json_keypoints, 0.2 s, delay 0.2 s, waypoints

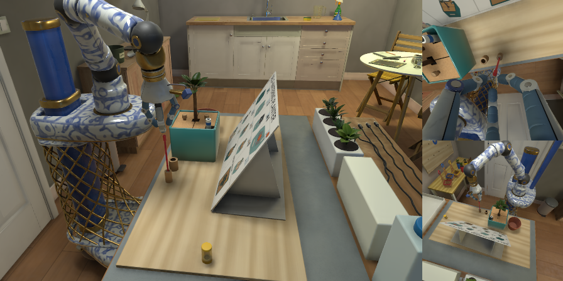R 382 -357 215, 0 18 -98, -70 -70 -13, 23, tips 0 -19 147, 17 10 147, -17 10 147. Base. Camera 623 -1108 583, -11 87 -48, 99 12 -2
{"arm": {"points": [382.3, -377.8, 333.0, 397.5, -341.6, 217.6, 367.5, -371.5, 212.2], "thumb": [0.0, -19.1, 146.8], "index": [16.9, 9.6, 146.8], "middle": [-16.8, 10.0, 146.6]}, "base": [0.0, 0.0, 0.000]}

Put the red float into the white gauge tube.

{"arm": {"points": [383.1, -377.0, 319.9, 399.3, -340.8, 204.6, 368.4, -371.0, 199.0], "thumb": [0.0, -20.0, 146.3], "index": [17.2, 9.7, 146.9], "middle": [-17.0, 10.2, 146.7]}, "base": [0.0, 0.6, 0.000]}
